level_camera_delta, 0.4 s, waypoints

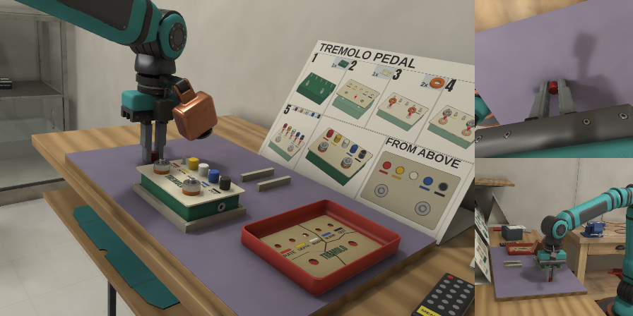R -134 280 748, 0 100 0, 77 0 64, 15. Camera 312, 4 34 94, 99 -11 0

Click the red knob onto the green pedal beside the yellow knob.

R507476491500500500485
